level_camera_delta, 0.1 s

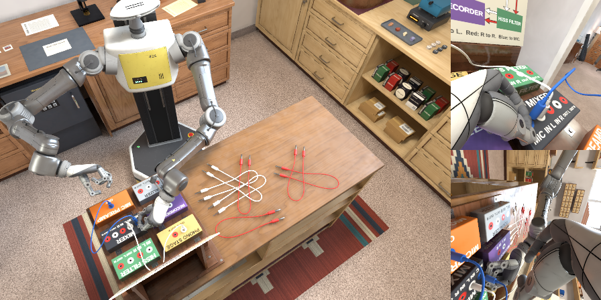R -446 1099 541, 58 54 -61, 72 0 69, 12, tips 17 31 122, 18 71 124, 7 47 80, -11 43 71. L -332 1228 464, -79 60 -9, -14 -3 99, 0, tips 19 -46 119, 20 -57 119, 7 -48 71, -11 -43 62. Base. Camera 1288, 1 83 55, 100 -2 0

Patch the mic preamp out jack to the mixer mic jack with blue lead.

R499501498500500500499t501500500i499501499m500500500r500501500 L494510500502500502512t497516503i497486505m499501505r500500507 B500500500
